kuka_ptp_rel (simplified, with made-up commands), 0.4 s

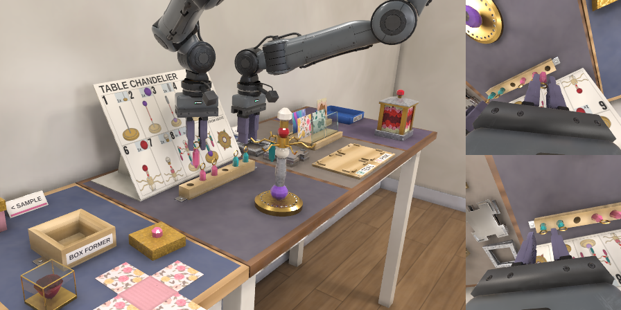R joints 15 -5 -15 61 2 -76 15, 485 -120 104, 0 0 -100, 3 100 0, 31. L joints 44 12 -68 54 -66 -39 75, 480 98 138, 0 0 -100, 63 78 0, 17. Torso joints 786. Base. Camera -203 854 483, 57 -75 -34, -79 -61 3

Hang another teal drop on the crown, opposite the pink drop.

L: PTP_REL {A1 1.43, A2 1.38, A3 -3.83, A4 4.65, A5 -1.76, A6 1.53, A7 -10.75}
L: GRIP(9.7)
